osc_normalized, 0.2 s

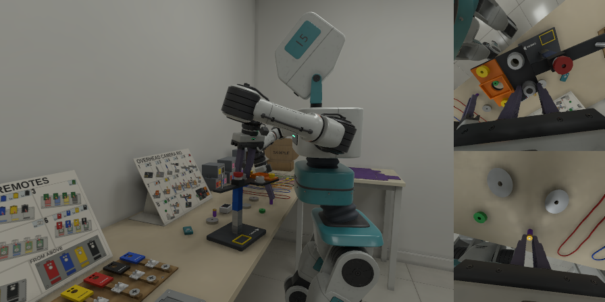R 225 -254 41, -34 4 -94, -10 -99 0, 15. L 344 45 210, 17 -10 -98, 67 74 4, 40. Base. Camera 244 1064 429, 16 -98 -12, -99 -16 0

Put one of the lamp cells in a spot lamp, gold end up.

[0.002, 0.008, 0.150, 0.000, 0.000, -0.014, 1.00, 0.011, 0.006, 0.125, 0.000, 0.000, 0.000, 0.37, 0.000, 0.000, 0.000]
